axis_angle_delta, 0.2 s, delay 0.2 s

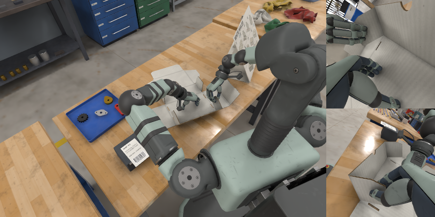R 439 -124 69, -38 0 -92, 1 100 0, 0, tips 15 33 104, 16 42 104, 5 43 105, -11 44 103. L 495 -12 14, 10 -1 -99, 2 100 -1, 66, tips 11 0 104, 16 -79 105, 3 -78 105, -10 -81 102. Base. Camera -117 311 814, 62 -17 -76, -34 -94 -7

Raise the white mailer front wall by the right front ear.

right position: 1.4 -0.1 -1.9; rotation: -0.11 0.99 0.03 2.5; thumb: -0.1 2.0 -0.9; index: 0.0 -0.9 -0.4; middle: 0.0 -0.7 -0.4; ring: 0.1 -0.7 -0.3
left position: -0.1 0.2 -1.1; rotation: 0.48 0.85 -0.22 0.8; gripper: 6.6; thumb: 0.2 -0.2 0.0; index: 0.2 0.0 0.0; middle: 0.0 -0.2 0.0; ring: 0.0 0.0 0.0
